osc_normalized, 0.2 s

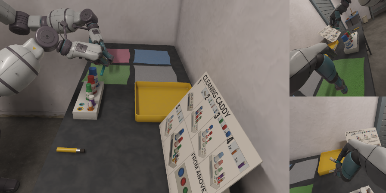R 766 17 203, 48 48 -73, 84 -48 24, 0, tips 24 43 133, 27 70 135, 9 55 81. L 684 320 97, 14 -22 -96, -48 84 -26, 119, tips 21 14 152, 30 -130 154, 6 -130 154. Base. Camera 881 -876 611, 6 84 -54, 100 -3 6

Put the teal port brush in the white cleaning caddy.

[-0.061, -0.061, 0.009, 0.126, -0.067, -0.084, 1.00, 0.000, 0.000, 0.000, 0.000, 0.000, 0.000, 0.000, 0.000, 0.000, 0.000, 0.000, 0.000, 0.000, 0.000, 0.000, -1.00, 0.000, 0.000, 0.000, 0.000, 0.000, 0.000, 0.000, 0.000, 0.000, 0.000, 0.000, 0.000]
